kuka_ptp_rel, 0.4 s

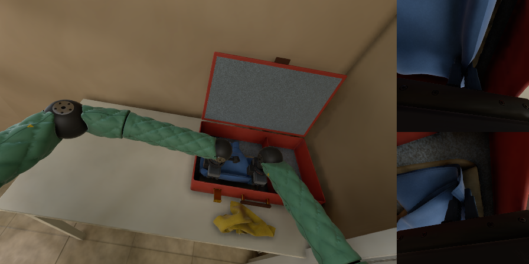R joints 87 65 -96 93 -93 79 -71, 800 -516 54, 3 0 -100, -99 -17 -3, 8. L joints 90 -7 -102 71 91 -78 -2, 766 -332 52, 4 1 -100, -98 -17 -4, 8. Torso joints 606. Base. Camera 357 -304 799, 64 10 -76, 30 -95 12

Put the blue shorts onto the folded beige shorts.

R: PTP_REL {A1 -0.04, A2 0.96, A3 0.22, A4 1.21, A5 0.22, A6 0.25, A7 0.96}
R: GRIP(4.8)
L: PTP_REL {A1 0.00, A2 0.16, A3 0.21, A4 0.62, A5 -0.01, A6 -0.07, A7 -0.49}
L: GRIP(4.9)
